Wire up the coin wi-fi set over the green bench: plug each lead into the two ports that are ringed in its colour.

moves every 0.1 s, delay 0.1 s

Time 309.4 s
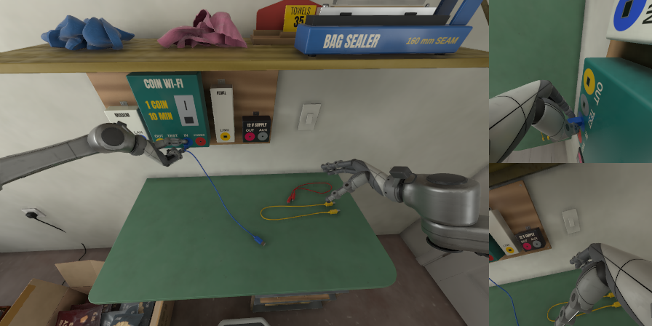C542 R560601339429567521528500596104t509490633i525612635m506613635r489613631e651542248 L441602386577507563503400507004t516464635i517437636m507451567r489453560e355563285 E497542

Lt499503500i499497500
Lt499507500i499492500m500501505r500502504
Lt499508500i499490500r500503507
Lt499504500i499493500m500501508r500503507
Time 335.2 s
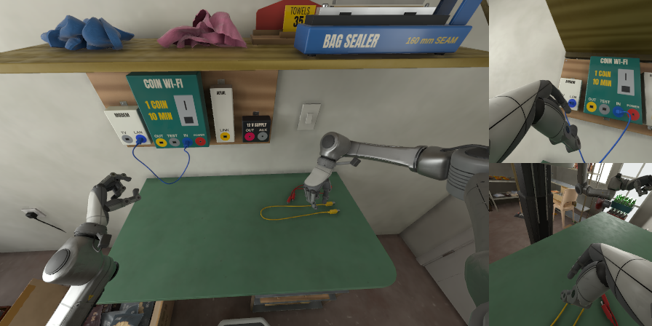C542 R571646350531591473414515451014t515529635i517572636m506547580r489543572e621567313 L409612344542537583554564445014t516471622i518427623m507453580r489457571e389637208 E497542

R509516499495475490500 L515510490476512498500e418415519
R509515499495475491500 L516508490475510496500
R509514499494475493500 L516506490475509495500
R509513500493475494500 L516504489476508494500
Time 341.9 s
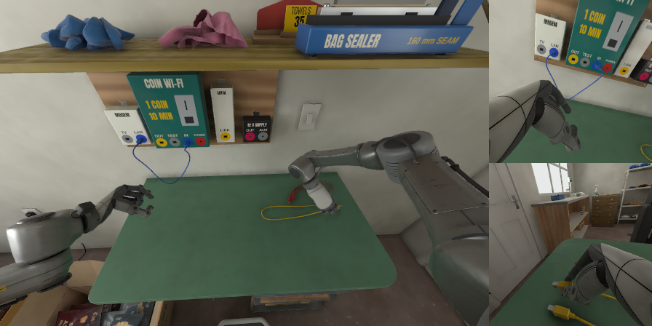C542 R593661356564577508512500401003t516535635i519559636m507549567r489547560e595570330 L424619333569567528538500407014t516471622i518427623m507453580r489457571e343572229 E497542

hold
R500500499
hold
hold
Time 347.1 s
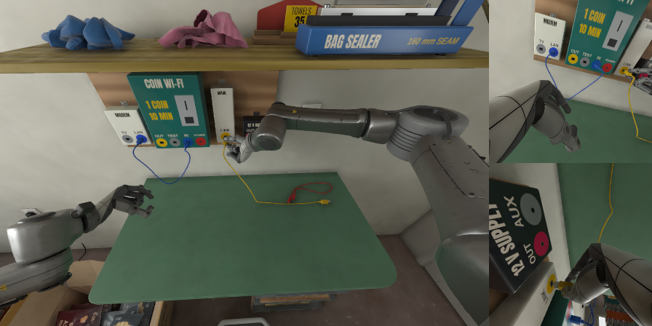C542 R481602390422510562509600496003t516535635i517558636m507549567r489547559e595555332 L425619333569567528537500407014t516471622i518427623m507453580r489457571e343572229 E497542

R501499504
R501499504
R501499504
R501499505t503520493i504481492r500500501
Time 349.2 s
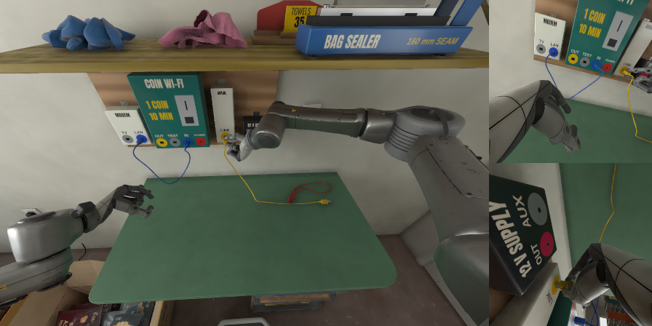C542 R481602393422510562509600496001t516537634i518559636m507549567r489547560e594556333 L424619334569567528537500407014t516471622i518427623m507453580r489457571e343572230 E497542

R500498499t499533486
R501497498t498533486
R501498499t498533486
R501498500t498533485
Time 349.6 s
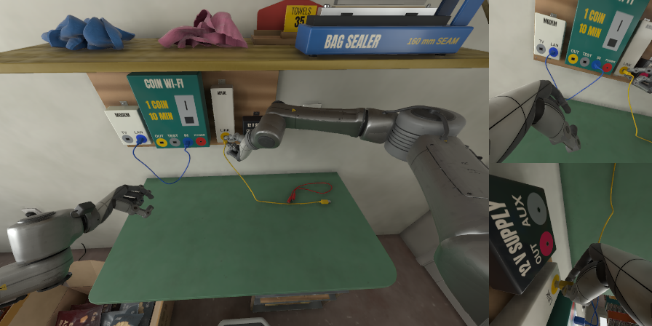C542 R481602392422510562509600496002t516537634i518559636m507549567r489547560e594555332 L425619333569567528537500407014t516471622i518427623m507453580r489457571e343572229 E497542

R501499501t497533485
R501498501t497533485
Rt497533486
R501499501t496533486
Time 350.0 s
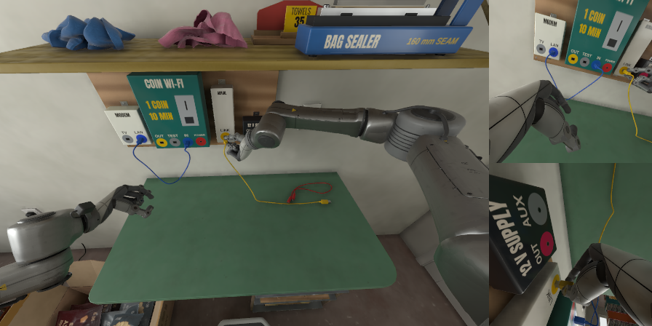C542 R481602393422510562509600495001t516537634i517559636m507549567r489547560e594555333 L424619333569567528537500407014t516471622i518427623m507453580r489457571e343572229 E497542

R501499500t496533486
R502499499t496533486
Rt495533485i506465481
R501501498t495533485
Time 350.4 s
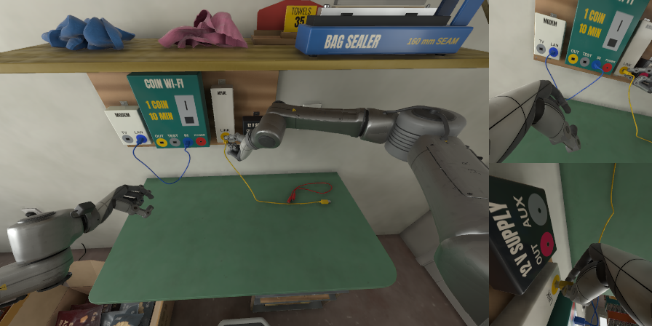C542 R481602392422510562509600496002t516537634i518559636m507549567r489547560e594555332 L424619333569567528537500407014t516471622i518427623m507453580r489457571e343572229 E497542

Rt495534485
R502499500t494531486i505468483
R502498501t493523491i503476489r500500499
Rt495518494i502481492
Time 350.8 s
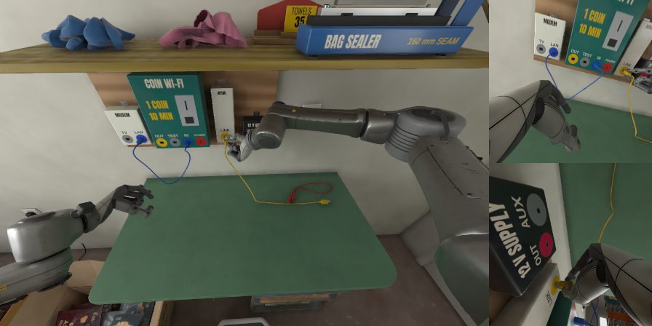C542 R481602392422510562509600496002t516537634i518559636m507549567r489547560e594556332 L425619333569567528537500407014t516471622i518427623m507453580r489457571e343572229 E497542

R501499501t495522492i503478490
R501500501t496526490i505474488
R500500501t496529488i505471486r500500501
Rt496531487i505469484
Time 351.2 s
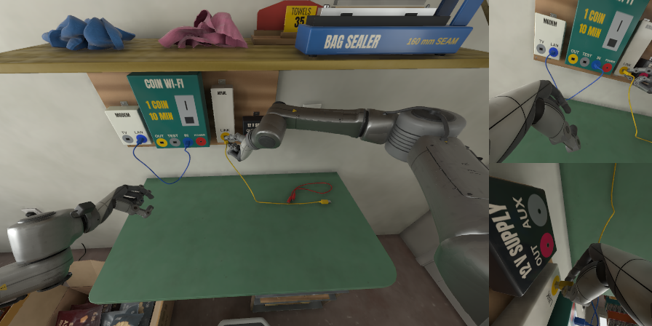C542 R481602393422510562509600496002t516536634i518559636m507549567r489547559e594556332 L425619334569567528537500407014t516471622i518427623m507453580r489457571e343572230 E497542

R500500500t497534485i506466482
R500500499t496534485
R499500499t496534485
R499499498t496533485
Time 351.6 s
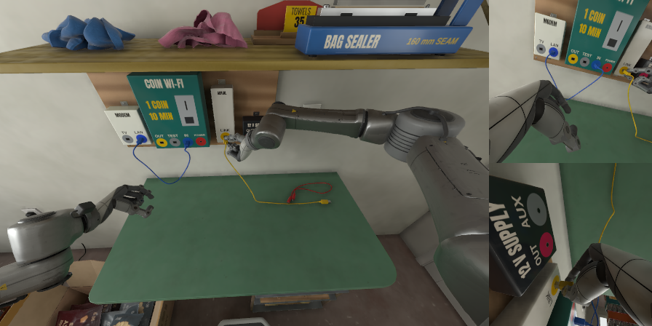C542 R481602393422509562509600496002t516536634i518559636m507549567r489547560e594556332 L424619334569567528537500407014t516471622i518427623m507453580r489457571e343572230 E497542

R499499498t495533485
R500499500t494531487i505468483
R501499501t493523491i504476489r500500499
R501499501t494523492
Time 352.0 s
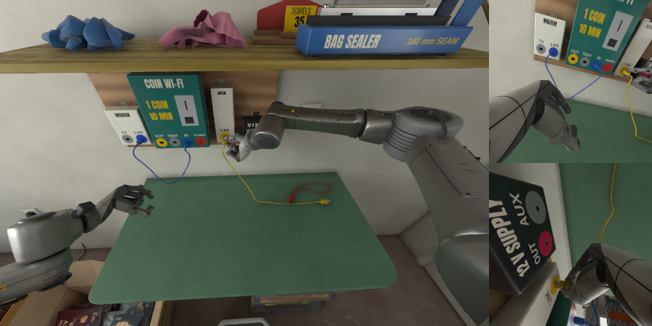C542 R480602392422510562509600496002t516536634i519559636m507549567r489547560e593556333 L424619333569567528537500407014t516471622i518427623m507453580r489457571e343572229 E497542

Rt495526490i504473488
Rt495530488i504470485
R500497499t495533486i505467483r500500501
R500497500t496534485i506466482
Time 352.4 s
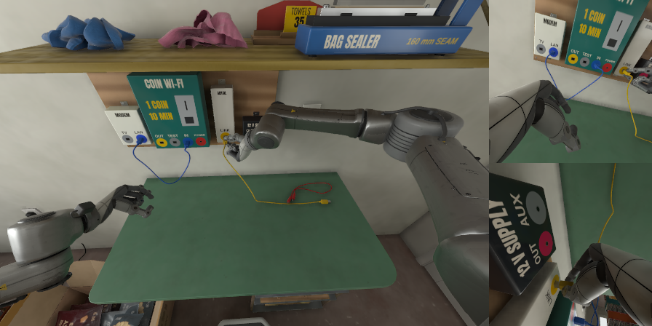C542 R480602393422510562509600496002t516536634i519559636m507549567r489547559e593556333 L424619334569567528537500407014t516471622i518427623m507453580r489457571e343572230 E497542

R500497499t495534485
R501497498t495533485
R501496499t495534485i506465481
R502496498t494534485
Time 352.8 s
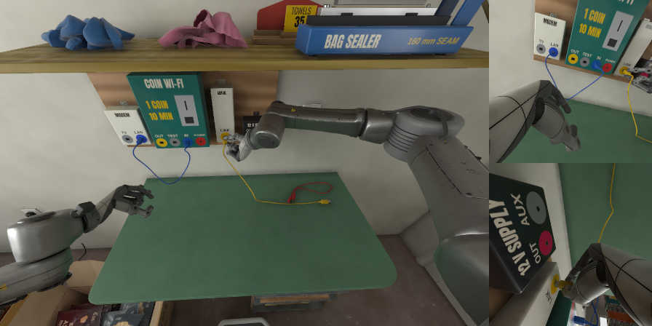C542 R481602392422510562509599495002t516537634i518559636m507549567r489547560e594556332 L424619333569567528537500407014t516471622i518427623m507453580r489457571e343572229 E497542

Rt494533485
R501498500t494534485
R501499501t493534485
R501499502t493534485
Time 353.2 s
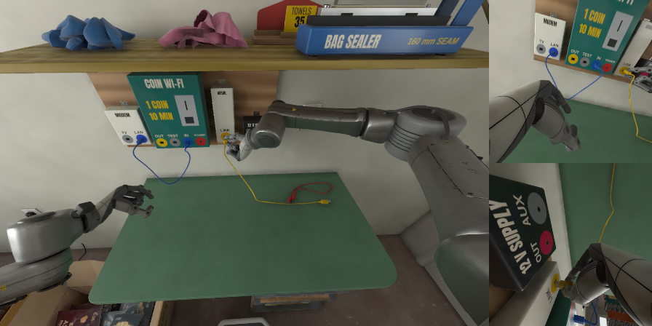C542 R481601392422510562509600495002t516537634i518559636m507549567r489547560e594555332 L425619333569567528537500407014t516471622i518427623m507453580r489457571e343572229 E497542

R501499502t493534485
R501500502t492534485
R501500503t492534485
R502499502t492534484
R504499499t492534485
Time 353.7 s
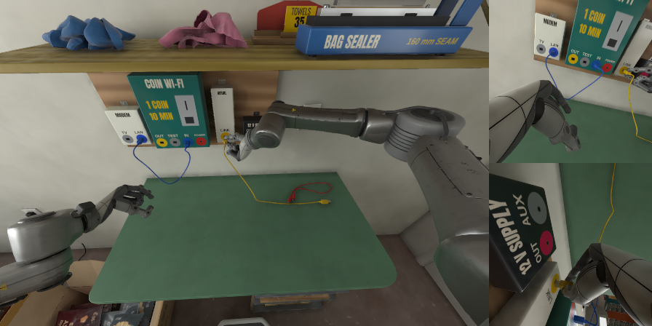C542 R481602393422510562509600495002t516537634i518559636m507549567r489547560e594556333 L425619334569567528537500407014t516471622i518427623m507453580r489457571e343572230 E497542

R501498500t492534485
R499498501t492533485
R499499501t492534485
R500499502t492533485
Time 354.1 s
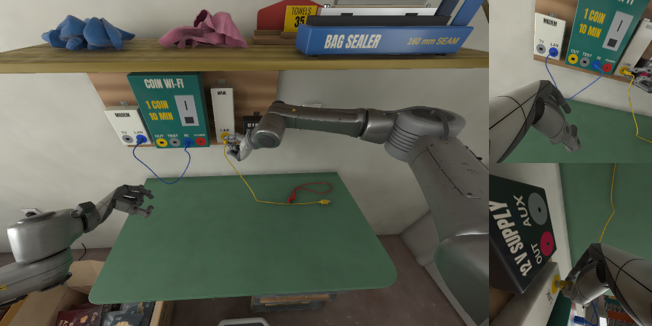C542 R481602392422510562509599495002t516537634i518559636m507549567r489547560e594556332 L425619333569567528537500407014t516471622i518427623m507453580r489457571e343572229 E497542

Rt492534485
R502499502t492533485
R502499500t492533485
Rt492533485
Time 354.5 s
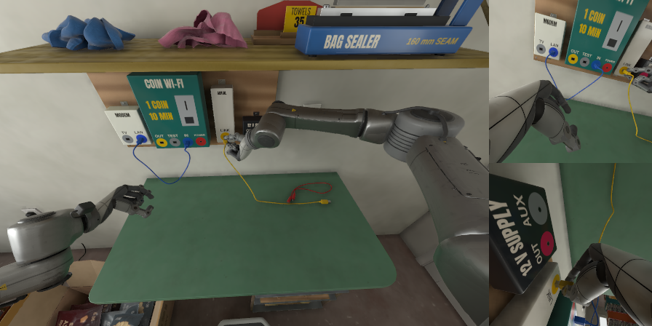C542 R481602393422510562509600495002t516537634i518559636m507549567r489547560e594556333 L424619334569567528537500407014t516471622i518427623m507453580r489457571e343572230 E497542

R500499501t492534485
Rt492533485
R501499502t492533485
Rt492533485
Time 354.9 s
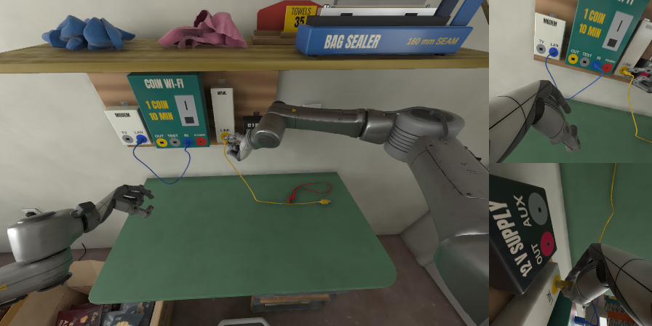C542 R481602393422510562509600496002t516537634i518559636m507549567r489547560e594556333 L424619334569567528537500407014t516471622i518427623m507453580r489457571e343572230 E497542

R501499503t492533485
R501499503500500500500t492533485
R501499503499500500500t492533485
R501499504t492533485
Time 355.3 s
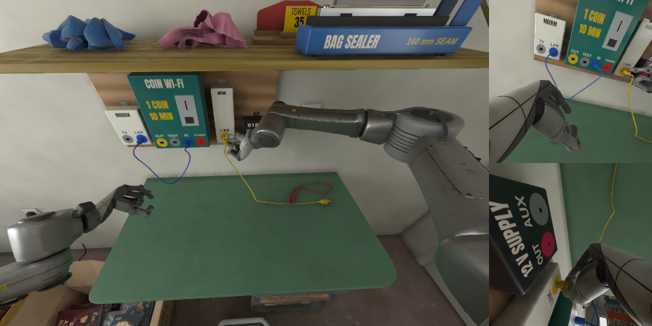C542 R481602393422510562509600495001t516537634i518559636m507549567r489547560e594556333 L424619334569567528537500407014t516471622i518427623m507453580r489457571e343572230 E497542

Rt492533485
R500500504500500500500t492533485
R501500504499499500500t492533485
R501499504t492533485
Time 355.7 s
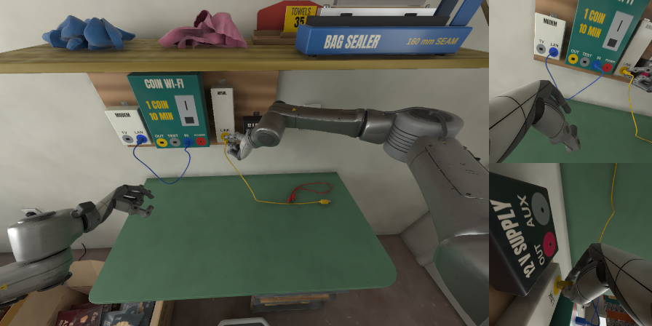C542 R481602394422510562509599495002t516537634i518559636m507549567r489547560e594556333 L424619334569567528537500407014t516471622i518427623m507453580r489457571e343572230 E497542

R501499505t492533485
Rt492533485
R501500506t492533485
R500500506500500500500t492533485
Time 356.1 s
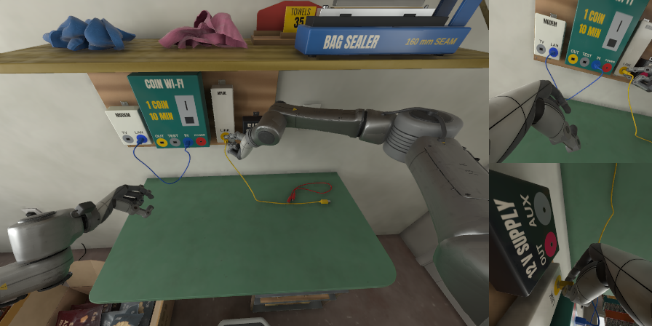C542 R481602395421511561509599494001t516537634i518559636m507549567r489547560e593557333 L424619334569567528537500407014t516471622i518427623m507453580r489457571e343572230 E497542

R500500506t492533485
R501500507500500500500t492533485
Rt492533485
R501499507500500500500t504533486i507466482
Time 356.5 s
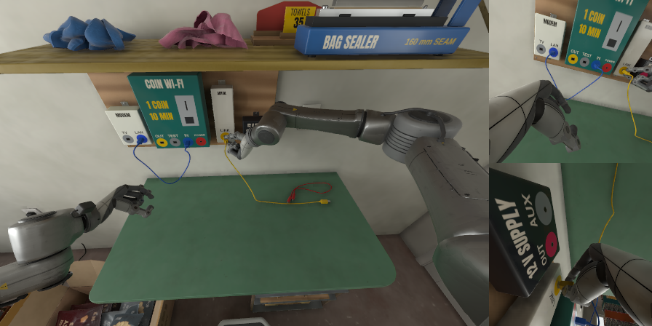C542 R481602395421511560509599494001t516537634i518559636m507549567r489547560e593557333 L424619334569567528537500407014t516471622i518427623m507453580r489457571e343572231 E497542

Rt504533486
R501500507501500501500t504533486i507466482
R500500507501500501500t504533486
Rt504533486
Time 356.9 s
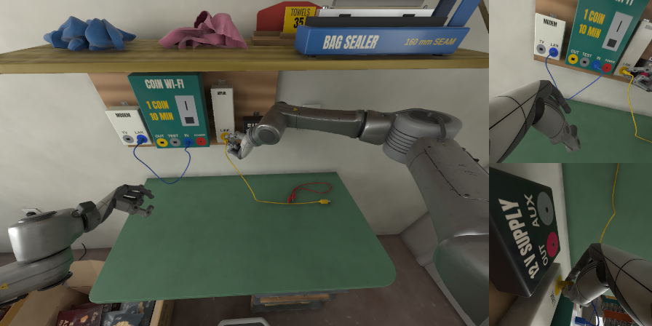C542 R481602395420511559509599494001t516537634i517559636m507549567r489547560e594557333 L424619334569567528537500407014t516471622i518427623m507453580r489457571e343572231 E497542

R501500506500500500500t504533486
Rt504533486
R501500505501500500500t504533486
R501500504t504533486
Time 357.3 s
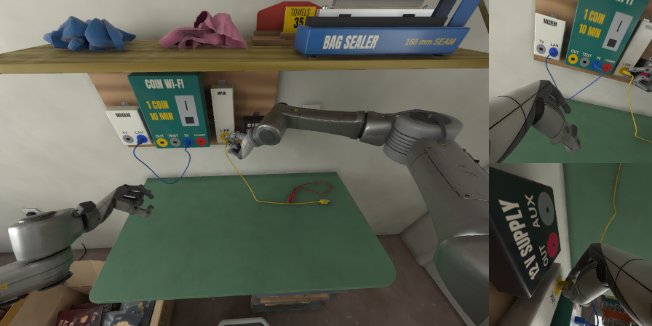C542 R481602395420510559508599495001t516537634i517559636m507549567r489547560e594558333 L424619334569567528537500407014t516471622i518427623m507453580r489457571e343572231 E497542

R501500503t504533486
Rt504533486
R501499503t504533486
R501499502t504533486
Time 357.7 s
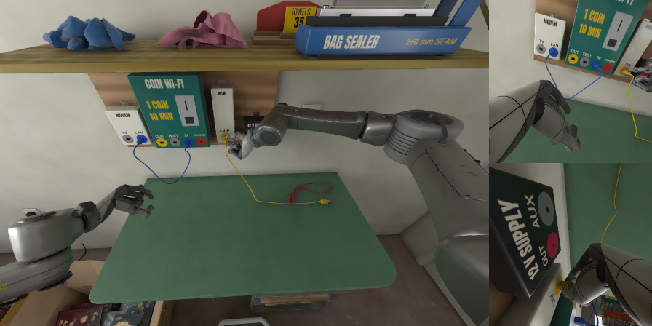C542 R481602395419510559508600495001t516537634i517559636m507549567r489547560e594558333 L424619334569567528537500407014t516471622i518427623m507453580r489457571e343572230 E497542

Rt504533486
Rt504533486
Rt504533486
Rt504533486
R501499501t504533486
Rt504533486
R501500502t504533486
Rt504533486
R501499502499500500500t504533486
R501500503t504533486
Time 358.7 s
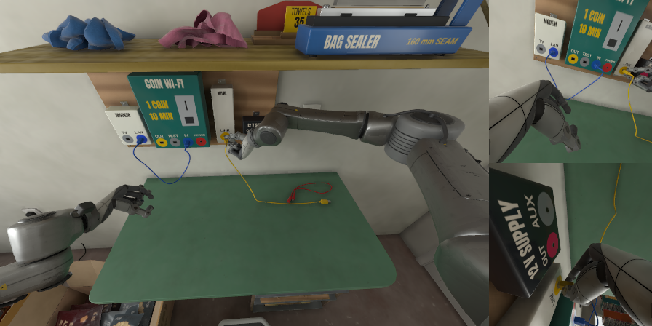C542 R481602395420509559508600496001t516537634i517559636m507549567r489547560e595558332 L424619334569567528537500407014t516471622i518427623m507453580r489457571e343572230 E497542

R501500504t504533486
R501500504500500501500t504533486
R501500505t504533486
R500500505500500500500t504533486
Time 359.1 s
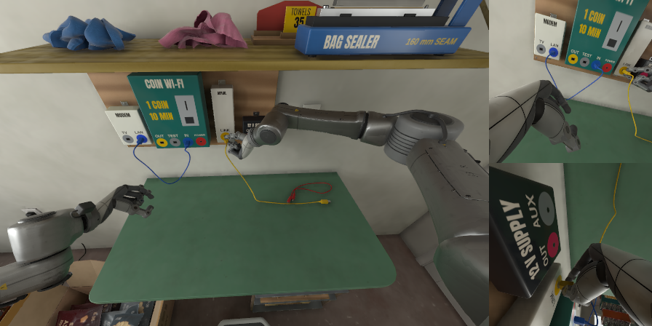C542 R481602395419510558508600495001t516537634i517559636m507549567r489547560e595558333 L424619334569567528537500407014t516471622i518427623m507453580r489457571e343572230 E497542

R500500506t504533486
R500500506500500500500t504533486
R500500507t504533486
R501500500t504533486
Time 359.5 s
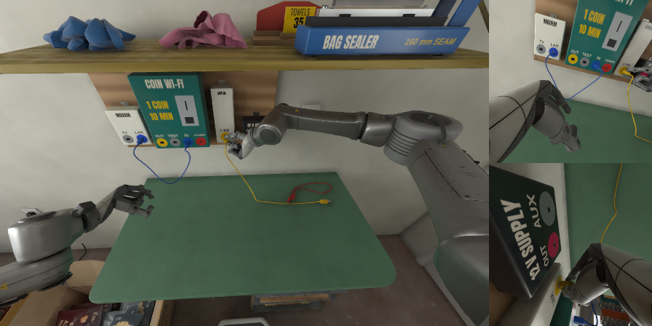C542 R481602395419510557508600495001t516537634i517559636m507549567r489547560e594558333 L424619334569567528537500407014t516471622i518427623m507453580r489457571e343572231 E497542

R501500500t504533486
Rt504533486
Rt504533486
Rt504533486
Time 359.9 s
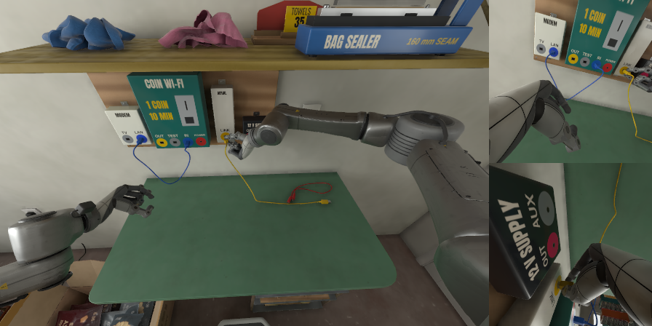C542 R481602394419509557508600495002t516537634i517559636m507549567r489547560e595558332 L424619334569567528537500407014t516471622i518427623m507453580r489457571e343572230 E497542

Rt504533486
Rt504533486
R501500503t504533486
R500500505t504533486
R500500506t504533486
